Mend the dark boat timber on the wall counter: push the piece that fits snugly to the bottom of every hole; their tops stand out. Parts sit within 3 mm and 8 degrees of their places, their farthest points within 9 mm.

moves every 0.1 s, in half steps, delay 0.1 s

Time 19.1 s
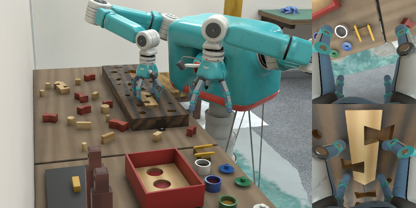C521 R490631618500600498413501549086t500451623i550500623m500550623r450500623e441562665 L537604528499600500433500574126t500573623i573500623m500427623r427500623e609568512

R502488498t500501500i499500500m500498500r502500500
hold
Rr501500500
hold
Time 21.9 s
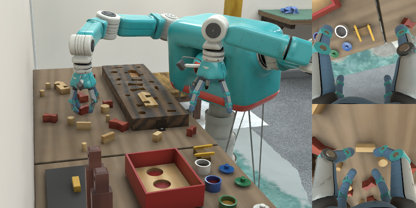C521 R438630573500600501425500566049t500468623i531500623m500531623r469500623e453572642 L537604528499600500433500574126t500573623i573500623m500427623r427500623e609568512

hold
hold
hold
hold
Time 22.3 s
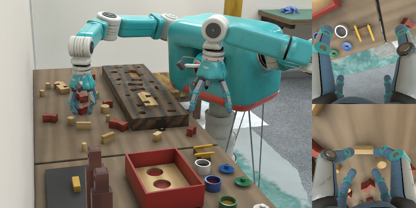C521 R438630573500600500425500567049t500468623i531500623m500531623r469500623e453572641 L537604528499600500433500574126t500573623i573500623m500427623r427500623e609568512

hold
R502498498
hold
R500498498
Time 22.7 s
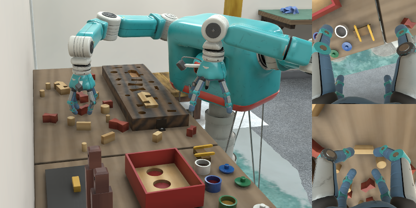C521 R438630573500600500425500567049t500468623i531500623m500531623r469500623e453572641 L537604528499600500433500574126t500573623i573500623m500427623r427500623e609568512

hold
hold
hold
R504522498500502500500t500505500i495500500m500495500r505500500
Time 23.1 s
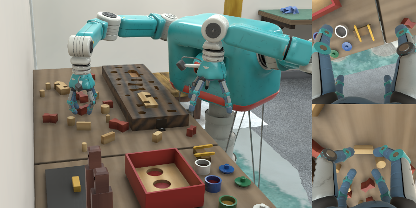C521 R437630573500600500425500567049t500468623i531500623m500531623r469500623e453572641 L537604528499600500433500574126t500573623i573500623m500427623r427500623e609568512

R504544498
R504554498t500505500m500495500r505500500
R502548498t500505500i495500500m500495500r505500500
R502534498t500505500i495500500m500495500r505500500
